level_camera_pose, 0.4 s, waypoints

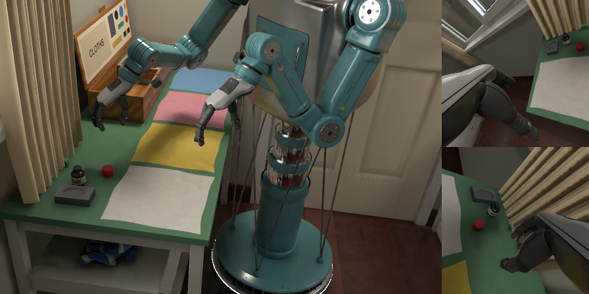R -265 659 1183, -2 100 5, -85 1 -53, 47, tips 15 16 125, 21 78 125, 4 78 125. L 34 544 971, 0 100 0, 77 0 63, 96, tips 15 12 123, 21 -106 124, 4 -106 125. Base. Camera 1493, 4 52 86, 100 -7 0
R434665546498600505415501447047t500500500i500500500m500500500 L509636493500600500577500563096t500500500i500500500m500500500 B500500500

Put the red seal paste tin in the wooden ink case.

R434674524496600505420500440047
